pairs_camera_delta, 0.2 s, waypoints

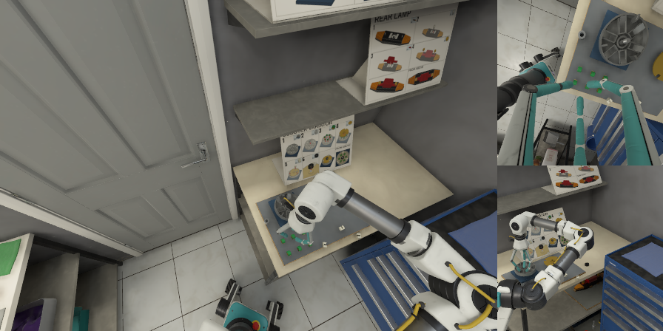R 166 261 729, 0 57 82, 98 -16 11, 33, tips 0 -23 200, 19 11 200, -19 11 200. Base. Camera 920, 0 -58 -82

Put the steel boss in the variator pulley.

position x=-30 y=-1 z=+50 rotation rx=-0.5 ry=+0.1 rz=+0.5 grip=-1 thumb thumb_x=+0 thumb_y=-1 thumb_z=+0 index index_x=+0 index_y=+0 index_z=+0 middle middle_x=+0 middle_y=+0 middle_z=+0 | base forward=+0 left=+0 turn_left=+0.0
